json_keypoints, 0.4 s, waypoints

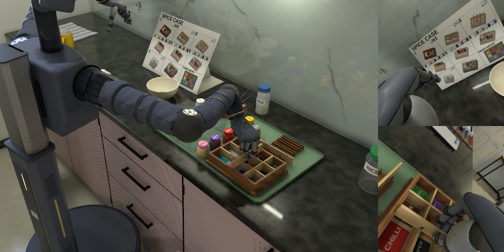R 369 -601 71, -9 -3 -100, -21 -98 5, 0, tips 15 40 125, 23 54 126, 6 55 125, -10 43 56, -22 42 51. L 479 149 334, 0 0 -100, -100 0 0, 96, tips 15 12 123, 21 -106 124, 4 -106 125, -13 -107 122, -28 -104 102. Base. Camera -621 -1148 960, 63 52 -57, 64 -77 0
{"right": {"points": [379.8, -597.0, 190.7, 371.5, -591.1, 70.7, 367.4, -610.7, 71.7], "thumb": [14.5, 39.5, 124.5], "index": [23.4, 54.1, 125.5], "middle": [6.0, 55.2, 125.1], "ring": [-9.8, 42.5, 55.8], "little": [-22.1, 42.1, 51.0]}, "left": {"points": [479.1, 148.9, 453.6, 421.1, 148.9, 333.6, 537.1, 148.9, 333.6], "thumb": [15.1, 12.0, 123.1], "index": [21.1, -105.7, 124.2], "middle": [4.0, -106.2, 125.3], "ring": [-12.5, -106.9, 121.6], "little": [-28.1, -104.4, 102.2]}, "base": [0.0, 0.0, 0.000]}

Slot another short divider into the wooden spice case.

{"right": {"points": [380.4, -597.3, 189.0, 372.2, -591.5, 69.0, 368.0, -611.1, 70.1], "thumb": [16.9, 54.8, 119.2], "index": [21.4, 45.0, 121.8], "middle": [5.5, 49.2, 122.7], "ring": [-9.9, 42.0, 56.3], "little": [-21.3, 40.8, 52.3]}, "left": {"points": [480.1, 147.9, 453.5, 422.1, 147.9, 333.4, 538.1, 147.9, 333.5]}, "base": [0.0, 0.0, 0.001]}
